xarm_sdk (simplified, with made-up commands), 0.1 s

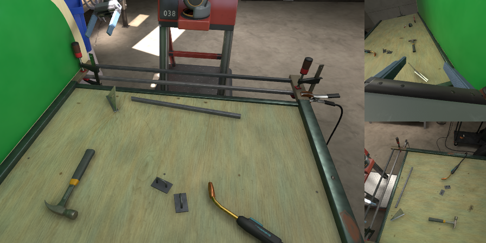R 382 -428 310, 86 -11 -49, -27 -93 -26, 128. Camera 1440 112 793, -73 -10 -68, -14 99 0
arm.set_servo_cartesian([381.5, -428.2, 310.2, -152.2, -56.4, -39.9])
arm.set_gripper_position(850)

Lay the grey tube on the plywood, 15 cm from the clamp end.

arm.set_servo_cartesian([382.4, -428.3, 303.1, -152.1, -56.4, -40.0])
